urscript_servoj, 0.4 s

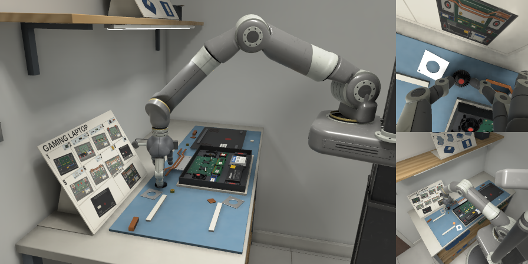R joints -30 60 -11 78 1 51 61, 660 254 38, 0 1 -100, 49 -87 -1, 34, tips 0 -29 176, 30 122 159, 0 28 178, -30 124 157. Torso joints 873. Base. Camera 40 1160 593, 43 -84 -32, -89 -46 2
servoj([-0.5182, 1.0401, -0.1924, 1.3576, 0.0210, 0.8903, 1.0618])
rq_move(199)
set_thumb([0.000, -0.029, 0.176])
set_index([0.030, 0.122, 0.159])
set_middle([0.000, 0.028, 0.178])
set_ring([-0.030, 0.124, 0.157])
set_torso([0.873])
set_base([0.000, 0.000, 0.0000])

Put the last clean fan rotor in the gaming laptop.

servoj([-0.5178, 1.0402, -0.1918, 1.3595, 0.0226, 0.8856, 1.0627])
rq_move(207)
set_thumb([0.000, -0.024, 0.176])
set_index([0.030, 0.125, 0.157])
set_middle([0.000, 0.024, 0.178])
set_ring([-0.030, 0.125, 0.157])
set_base([0.000, 0.000, 0.0002])
